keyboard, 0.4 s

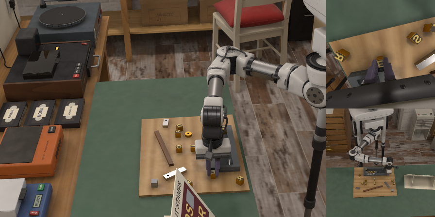R 106 1117 1307, 1 100 0, -100 1 -2, 15. Base. Camera 1150, -3 55 84, 100 5 0

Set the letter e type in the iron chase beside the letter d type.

> r38 x15
